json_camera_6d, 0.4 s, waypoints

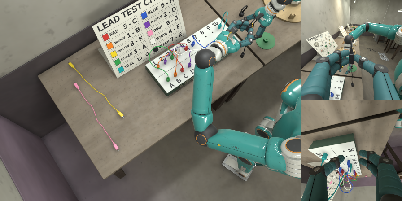R 452 -318 1406, -45 49 75, 44 85 -29, 35, tips 0 -27 145, 12 26 147, -12 25 146. L 366 -272 1122, 75 -55 37, 64 72 -25, 9, tips 0 13 143, 12 -14 146, -12 -13 145. Base. Camera 1351, 0 -32 -95
{"right": {"position": [0.452, -0.318, 1.406], "rotation": [0.777, -0.198, 0.598, 0.439, 0.851, -0.289], "gripper": 0.035, "thumb": [0.000, -0.027, 0.145], "index": [0.012, 0.026, 0.147], "middle": [-0.012, 0.025, 0.146]}, "left": {"position": [0.366, -0.272, 1.122], "rotation": [0.131, -0.421, -0.898, 0.643, 0.725, -0.246], "gripper": 0.009, "thumb": [0.000, 0.013, 0.143], "index": [0.012, -0.014, 0.146], "middle": [-0.012, -0.013, 0.145]}, "base": [0.000, 0.000, 0.000]}

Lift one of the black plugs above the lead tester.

{"right": {"position": [0.454, -0.271, 1.391], "rotation": [0.823, -0.167, 0.543, 0.375, 0.877, -0.299], "gripper": 0.036, "thumb": [0.000, -0.027, 0.145], "index": [0.012, 0.025, 0.147], "middle": [-0.012, 0.026, 0.146]}, "left": {"position": [0.339, -0.261, 1.118], "rotation": [0.101, -0.405, -0.909, 0.647, 0.720, -0.249], "gripper": 0.000, "thumb": [0.000, 0.002, 0.138], "index": [0.012, -0.004, 0.142], "middle": [-0.012, -0.004, 0.142]}, "base": [0.000, 0.000, 0.000]}
